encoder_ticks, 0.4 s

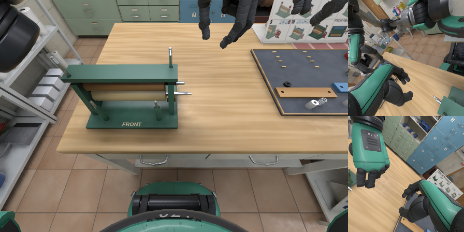R joints 126 74 -73 125 90 -92 46, 448 -237 280, 0 0 -100, 100 9 0, 26, tips 15 27 124, 23 67 126, 6 68 126, -10 40 67, -21 39 60. L joints 107 13 -66 79 117 -91 -47, 449 -86 238, 1 0 -100, 51 86 0, 26, tips 15 -26 124, 24 -67 125, 6 -67 125, -10 -40 66, -22 -39 59. Torso joints 158. Base. Head 0 46. Camera 179 0 380, 50 0 -86, 0 -100 0
3480,2889,1221,3468,3075,998,2573,26,15,27,124,23,67,126,6,68,126,-10,40,67,-21,39,60,3270,2192,1296,2944,3385,1016,1510,26,15,-26,124,24,-67,125,6,-67,125,-10,-40,66,-22,-39,59,158,0,0,2048,2048,2571

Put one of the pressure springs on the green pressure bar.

3479,2895,1221,3468,3076,1001,2568,26,14,26,125,23,67,126,6,68,126,-10,40,67,-21,38,59,3271,2186,1295,2939,3383,1016,1511,26,15,-26,124,24,-67,125,6,-68,125,-10,-40,66,-21,-39,59,158,0,-16,2048,2048,2571
